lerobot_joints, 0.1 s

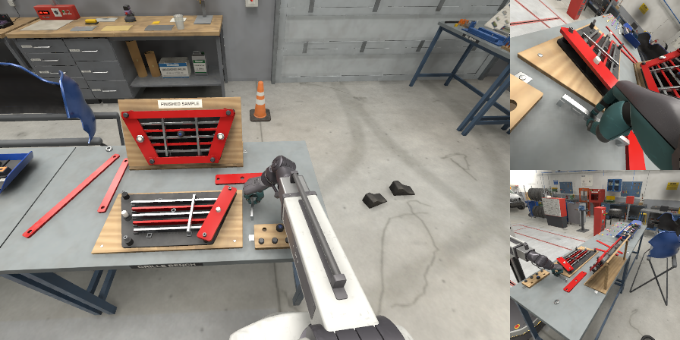R joints -4 79 66 37 -75 -88, 583 145 22, 1 -1 -100, 11 99 -1, 0, tips 15 39 121, 16 60 122, 6 35 85, -8 31 76, -17 32 68. Torso joints 695. Base. Head -3 47. Camera 34 167 803, 68 -4 -73, -5 -100 0
{"j1.pos": -3.7, "j2.pos": 79.5, "j3.pos": 65.8, "j4.pos": 37.0, "j5.pos": -75.3, "j6.pos": -88.4, "grip.pos": 0, "thumb_x.pos": 15.3, "thumb_y.pos": 39.2, "thumb_z.pos": 121.1, "index_x.pos": 16.0, "index_y.pos": 60.1, "index_z.pos": 121.8, "middle_x.pos": 6.1, "middle_y.pos": 35.5, "middle_z.pos": 84.7, "ring_x.pos": -8.5, "ring_y.pos": 30.9, "ring_z.pos": 76.4, "little_x.pos": -17.3, "little_y.pos": 31.8, "little_z.pos": 67.8, "t1.pos": 695.1, "forward.pos": 0.0, "left.pos": 0.0, "turn_left.pos": 0.0, "pan.pos": -3.0, "tilt.pos": 46.9}

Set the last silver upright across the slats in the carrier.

{"j1.pos": -3.7, "j2.pos": 80.4, "j3.pos": 64.5, "j4.pos": 36.9, "j5.pos": -76.1, "j6.pos": -87.9, "grip.pos": 0, "thumb_x.pos": 16.2, "thumb_y.pos": 49.5, "thumb_z.pos": 117.4, "index_x.pos": 17.0, "index_y.pos": 49.2, "index_z.pos": 118.9, "middle_x.pos": 6.1, "middle_y.pos": 33.6, "middle_z.pos": 80.8, "ring_x.pos": -8.5, "ring_y.pos": 29.9, "ring_z.pos": 72.5, "little_x.pos": -16.4, "little_y.pos": 30.7, "little_z.pos": 64.3, "t1.pos": 695.2, "forward.pos": 0.1, "left.pos": 0.2, "turn_left.pos": 0.0, "pan.pos": -3.1, "tilt.pos": 46.9}
